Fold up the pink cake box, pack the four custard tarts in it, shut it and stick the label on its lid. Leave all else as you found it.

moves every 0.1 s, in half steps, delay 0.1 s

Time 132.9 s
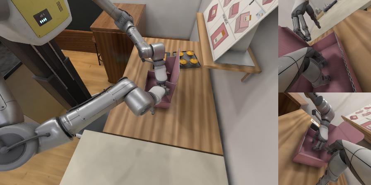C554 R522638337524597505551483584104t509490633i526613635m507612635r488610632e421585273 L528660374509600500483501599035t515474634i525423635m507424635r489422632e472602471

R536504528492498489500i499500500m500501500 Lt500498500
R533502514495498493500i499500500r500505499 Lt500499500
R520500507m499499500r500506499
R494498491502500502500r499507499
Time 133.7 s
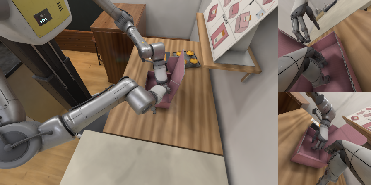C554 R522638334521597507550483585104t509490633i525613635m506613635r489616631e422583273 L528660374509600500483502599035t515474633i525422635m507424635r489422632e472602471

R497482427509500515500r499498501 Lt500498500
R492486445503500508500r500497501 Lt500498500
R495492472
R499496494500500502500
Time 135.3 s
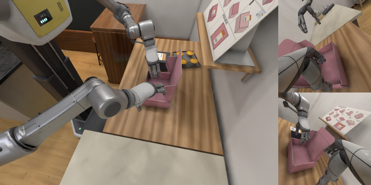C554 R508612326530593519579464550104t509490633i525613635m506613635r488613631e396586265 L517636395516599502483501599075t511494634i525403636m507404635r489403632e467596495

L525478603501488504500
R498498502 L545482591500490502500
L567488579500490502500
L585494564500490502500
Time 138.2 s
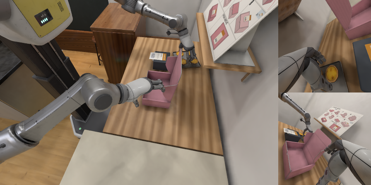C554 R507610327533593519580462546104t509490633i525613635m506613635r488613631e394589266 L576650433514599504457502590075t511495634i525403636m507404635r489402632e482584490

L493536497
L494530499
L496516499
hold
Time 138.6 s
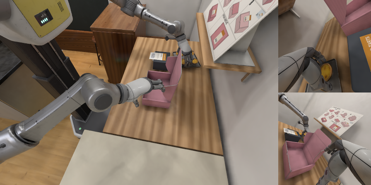C554 R507610327533593519580462546104t509490633i525613635m506613635r488613631e394589266 L575657432514599503457503590075t511495634i525403636m507404635r489402632e482586488

hold
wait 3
L496498503
hold
hold
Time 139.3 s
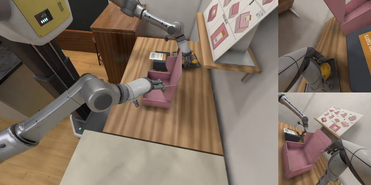C554 R507610327533593519580462546104t509490633i525613635m506613635r488613631e394589266 L575657433514599503457503590075t511495634i525403636m507404635r489402632e482586488

hold
Lt501495500i500503500m500504500r500503500
Lt501494500i500505500m500505500r500504500
Lt501494500m500505500r500504500
Lt501495500i500505500m500505500r500504500
Lt501495500i500505500m500505500r500505500
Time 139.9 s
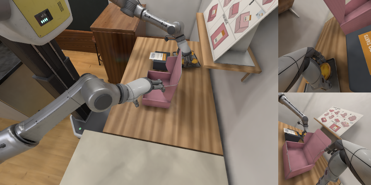C554 R507610327533593519580462546104t509490633i525613635m506613635r488613631e394589266 L575657433514599503457503590064t512489634i525408635m507409635r489407632e482586488

Li500505500m500505500r500505500
Lt500501500i500505500m500500499r500505500
Li500505500r500505500
Li500505500m500499500r500505500
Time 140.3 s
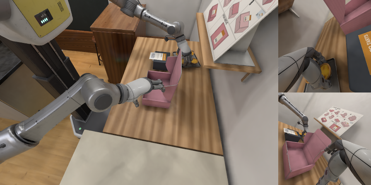C554 R507610327533593519580462546104t509490633i525613635m506613635r488613631e394589266 L575657433514599503457503590058t512487634i525414636m507411635r489413632e482586488

Li500505500r500505500
Lt500499500i500501500
Lt500494500i500501500m500501500
Lt501492500i500502500m500502500
Lt500493500i500504500r500501500
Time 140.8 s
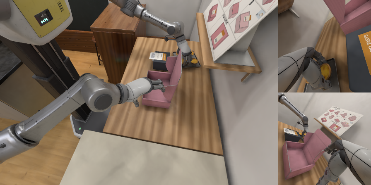C554 R507610327533593519580462546104t509490633i525613635m506613635r488613631e394589266 L575657433514599504457503590057t512487634i525417636m507411635r489418632e482586488

L496484501t500494500i500505499m500502500r500502500
L492462501t500494500i499505499m500503500r500503499
L486438501500502500500t500494499
L475424498502502500500t500493500
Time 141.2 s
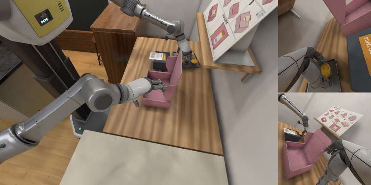C554 R507610327533593519580462546104t509490633i525613635m506613635r488613631e394589266 L574653433514599504457503590054t513486634i525418635m507413635r489420631e481584492

L456420494505506493500t500493500
L432428484510512486500t500494500r500500501
L410442476509516484500t500494499
L401454469508516486500t500494499r500501500
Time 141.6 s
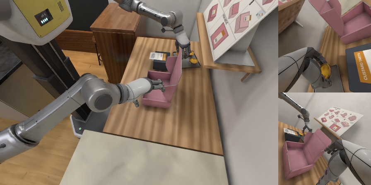C554 R507610327533593519580462546104t509490633i525613635m506613635r488613631e394589266 L567639431519598507461502592053t513485634i525418635m507413636r489420631e477583501

L398468466506514491500t500494499
L399484460503510495500t499495500
L397496458502508500500t499495500
L397498458500508500500t499495500
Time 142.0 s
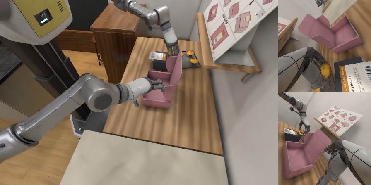C554 R507610327533593519580462546104t509490633i525613635m506613635r488613631e394589266 L544632423528596509470500595052t513485634i524418635m507413636r489420631e466587509

L400500453500508500500t499495499
L403502447500508502500t499493499i500505499m500502499e470540481
L420504431500510502500t499494499r500501500
L444510415498514500500t499494500i500505500
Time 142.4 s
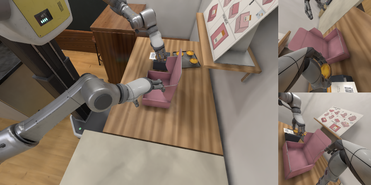C554 R507610327533593519580462546104t509490633i525613635m506613635r488613631e394589266 L527632415529595508475500597052t513484634i525419635m507414635r489420631e460592508

L467512400498516500500t499494499m500501500
L481514396500518502500t499494499i500504500
L487514397500516500500t499494499r500501500
L488514403500516500500t498494500
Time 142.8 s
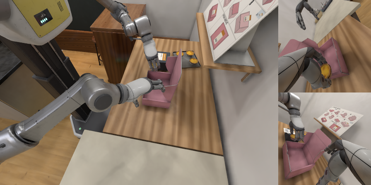C554 R507610327533593519580462546104t509490633i525613635m506613635r488613631e394589266 L518635393529596504487499599051t513484634i525420636m507414635r489421631e465600491

L489508427498512500500t498494500
L493502465t498494500
Lt498494499
L499498504t498494499
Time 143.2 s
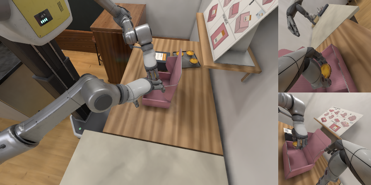C554 R507610326533593519580462546104t509490633i525613635m506613635r488613631e394589266 L517637380529596502493500600050t513484634i525420636m507414635r489421632e468601483

Lt498495499
Lt498495499
Lt498495499
L500500502t498495499r500501500
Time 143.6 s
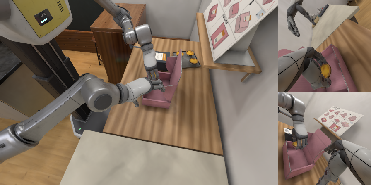C554 R507610327533593519580462546104t509490633i525613635m506613635r488613631e394589266 L517637380529596502493500600050t513483634i525420636m507414635r489421632e468601483

Lt498495499
Lt498495500
Lt497495500
R498498502 Lt498494499i499504499m500502500
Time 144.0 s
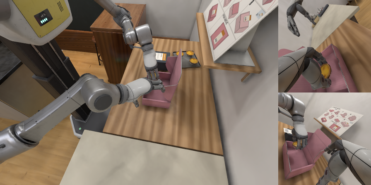C554 R507610327533593519580462546104t509490633i525613635m506613635r488613631e394589266 L517637380529596502493500600050t513484634i525420636m507414635r489421632e468601483

L500500502t498493499r500501500
L516514499t498493499
L536530497t498493500i500504500
L546540496t497494500r500502499
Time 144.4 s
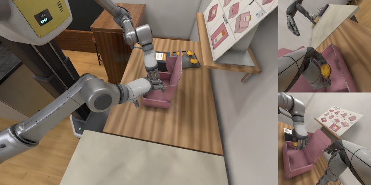C554 R507610327533593519580462546104t509490633i525613635m506613635r488613631e394589266 L519639380529596502493500600050t513483634i525420635m507415635r489422632e469601482

L548542495t497494500
L546542496t498494499
L542538496t498493499r501500500
L530536498t498493499
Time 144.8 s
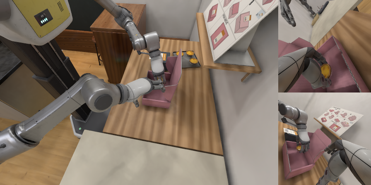C554 R507610327533593519580462546104t509490633i525613635m506613635r488613631e394589266 L530649379529596502493500600049t513483634i525421636m507415635r489422631e472600478

L520534500t498493499
L509530502t498494499
L503526504t498494499r499500500
L499516504t498494499
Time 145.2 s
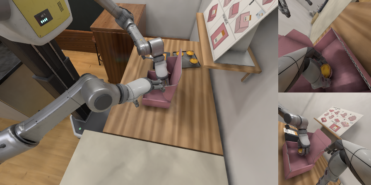C554 R507610327533593519580462546104t509490633i525613635m506613635r488613631e394589266 L534655379529596502493500600049t513483634i525420636m507415635r489422631e472600476

Lt498494499
Lt498494499
Lt497494499
Lt498496500
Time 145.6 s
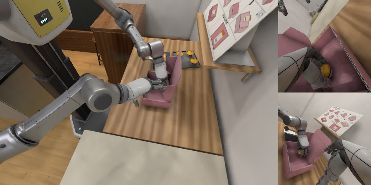C554 R507610327533593519580462546104t509490633i525613635m506613635r488613631e394589266 L534657379529596502493500600049t513483634i525420636m507415635r488422631e472601476

Lt499499500i500501500m500501500
Lt500501500i500499500m500499500
Lr500499500
Li500499500m500498500r500498500
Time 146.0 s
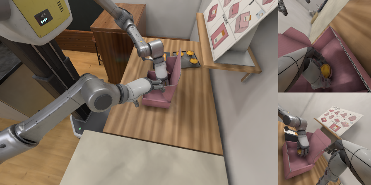C554 R507610327533593519580462546104t509490633i525613635m506613635r488613631e394589266 L534657379529596502493500600051t513484634i525420636m507414635r488422631e472601476

Lt500501500i500499500r500498500
Lt500503500i500497500m500497500r500496500
Lt499506500i500492500m500494500r500491500
Lt499506500i500489500m500493500r500488500
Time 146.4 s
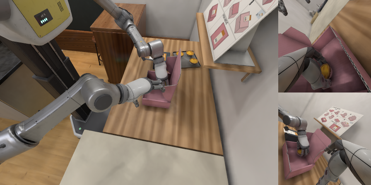C554 R507610327533593519580462546104t509490633i525613635m506613635r488613631e394589266 L534657379529596502493500600054t513486634i525418636m507412635r488419631e472601476

Lt499503500i500492500m500496500
Lm499500500
Lm500501500
L498494500m500501500
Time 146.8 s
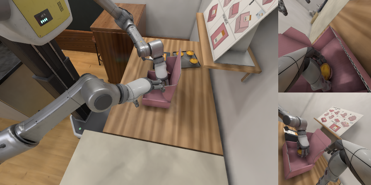C554 R507610327533593519580462546104t509490633i525613635m506613635r488613631e394589266 L534657379529596502493500600067t512491634i525408636m506407635r488407631e472601476

L494474499
L486452501
L462444503
L437448510
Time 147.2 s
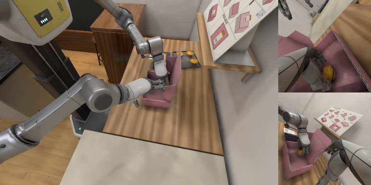C554 R507610327533593519580462546104t509490633i525613635m506613635r488613631e394589266 L532651379529596502493500600067t512491634i525408636m507407635r488407631e472600477

L426450518
L430448527500498502500
L457456555499492508500
L487464582498488513500e483484564
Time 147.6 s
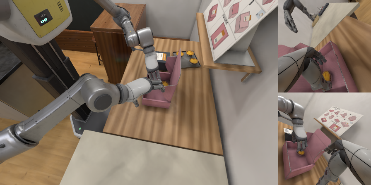C554 R507610327533593519580462546104t509490633i525613635m506613635r488613631e394589266 L517640385527596502491501600067t512491634i525408636m507408635r488407631e466601487

L506470601499486514500
L513472605499484514500
L521474604499484514500
L526478599500486512500
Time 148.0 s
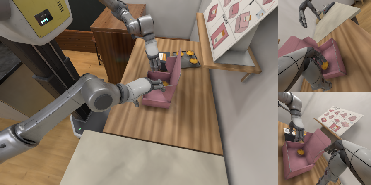C554 R507610327533593519580462546104t509490633i525613635m506613635r488613631e394589266 L520634405518598503480501598067t512491634i525408636m507408635r488407631e463594503

L543484592499490508500
L558490585501492504500
L570494581500492502500
L573496576
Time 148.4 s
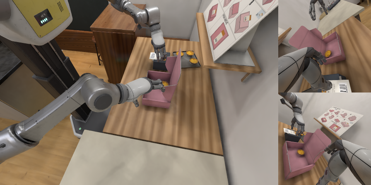C554 R507610327533593519580462546104t509490633i525613635m506613635r488613631e394589266 L531632423513599503474500597067t512491634i525408636m507408635r488407631e464584513

L574498572500496500500
L576498571502496500500
L574498572502494500500
L575498574500494498500e520480496
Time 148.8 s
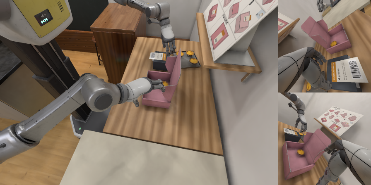C554 R507610327533593519580462546104t509490633i525613635m506613635r488613631e394589266 L547632438513599504471500596067t512491634i525408636m507408635r488407631e468577516

L576504569500494498500
L577514563500492500500
L578528551502488500500
L579540540502486498500
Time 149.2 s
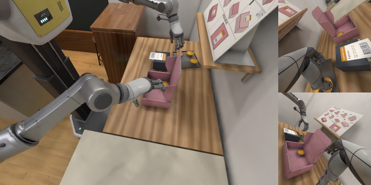C554 R507610327533593518580462546104t509490633i525613635m506613635r488613631e394589266 L563635452512599504466500594067t512491634i525408636m507408635r488407631e473575513

L575548533502484498500
L566546526502484498500
L539530513
L513510504502496498500
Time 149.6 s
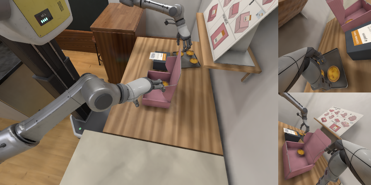C554 R507610327533593519580462546104t509490633i525613635m506613635r488613631e394589266 L577644457512599505457500590067t512491634i525408636m507408635r488407631e480577503

hold
hold
L496498499
hold
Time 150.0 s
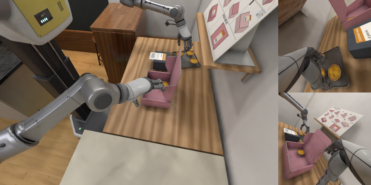C554 R507610327533593519580462546104t509490633i525613635m506613635r488613631e394589266 L577645457513599506456500590067t512491634i525408636m507408635r488407631e480577503

L497498496
hold
L495498497
hold
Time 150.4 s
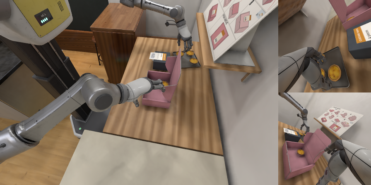C554 R507610327533593519580462546104t509490633i525613635m506613635r488613631e394589266 L577645457513599506456500590067t512491634i525408636m507408635r488407631e480577503

hold
hold
L491516496498500498500t499504500i499496500m500496500r500496500
L484536493496502499500
L482546493496502499500
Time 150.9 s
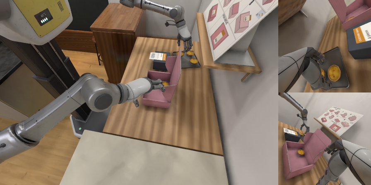C554 R507610327533593519580462546104t509490633i525613635m506613635r488613631e394589266 L576647456513599505457501590071t512492634i525405636m507405635r488405631e478579502

L487540496
L491536498498500498500
L494530499
L496518501
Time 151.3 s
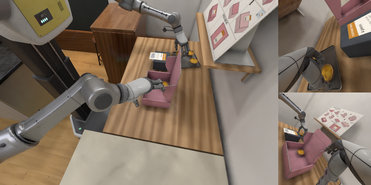C554 R507610327533593519580462546104t509490633i525613635m506613635r488613631e394589266 L574656455514599503457503590074t511494634i524404636m507404635r488403631e477583500

hold
hold
Lt500498500m500502500r500502500
Lt501495500i500503500m500505500r500505500
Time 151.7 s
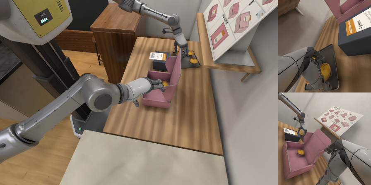C554 R507610327533593519580462546104t509490633i525613635m506613635r488613631e394589266 L574657455514599503457503590074t511494634i524404636m507404635r488404631e477583499

hold
Lt501495500m500505500r500505500
Lt501496500i500503500m500505500r500505500
Lt501496500m500505500r500505500
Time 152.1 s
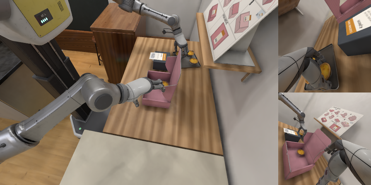C554 R507610327533593519580462546104t509490633i525613635m506613635r488613631e394589266 L574658455514599503457503590064t512489634i524407636m506410635r488410631e477583499

Lt501496500i500503500m500505500r500505500
Lt500501500i500503500m500501500r500505500
Li500504500r500505500
Li501504500m500499500r500505500
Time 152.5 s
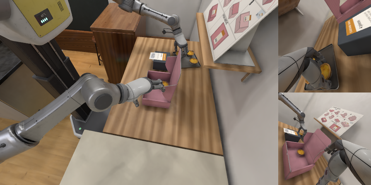C554 R507610327533593519580462546104t509490633i525613635m506613635r488613631e394589266 L574658455514599503457503590061t512489634i524411636m506412636r488417631e477583499

Li501504500r500505500
Li500505500r500505500
Li500506500r500505500
Li500506500r501500500
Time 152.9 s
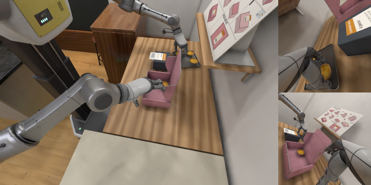C554 R507610327533593519580462546104t509490633i525613635m506613635r488613631e394589266 L574658455514599503457504590059t512490634i525417636m506412636r488422631e477583499

Li500506500r500499500
Li500507500
Lt500494500i499503499m500502499r500501500
Lt501491500i499502499
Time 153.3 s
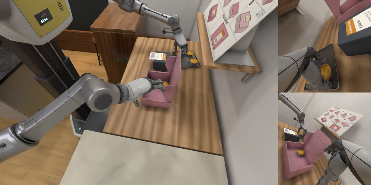C554 R507610327533593519580462546104t509490633i525613635m506613635r488613631e394589266 L574658455514599503457504590057t512490634i525422636m506412635r488421632e477583499

L496494499t501491500
L494476499t500492500i500504499m500502500r500501500
L492454499502500500500t500494499i500506499
L486432501t500494499r500502499
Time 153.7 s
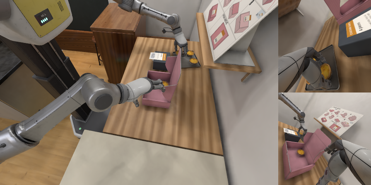C554 R507610327533593519580462546104t509490633i525613635m506613635r488613631e394589266 L573653455514599503457503590054t512487634i525421635m506414635r489422632e476582502

L477422496502502502500
L459420487502510502500
L442428474502516502500
L430442460502516502500t500494500
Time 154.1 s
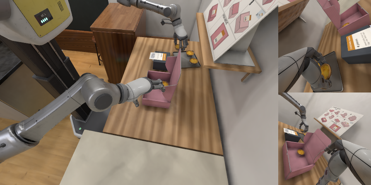C554 R507610327533593519580462546104t509490633i525613635m506613635r488613631e394589266 L566638453514599504462501593053t512487634i525421635m506415635r489423631e473577511

L422456449502516502500t500494500
L420476440500512502500t500494500
L421488433500508502500t499495500
L422498429498506502500t499495500
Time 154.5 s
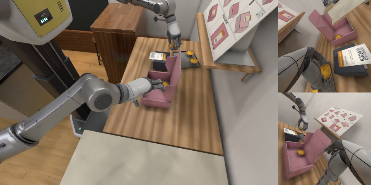C554 R507610327533593519580462546104t509490633i525613635m506613635r488613631e394589266 L552632443514599505470500595052t513486634i525421635m506415635r489423631e469576516

L422498429t499495500
L422500429498504500500t500493499i499506499m500502500
L422498429500506500500t499493499
L422498429500506500500t499494499
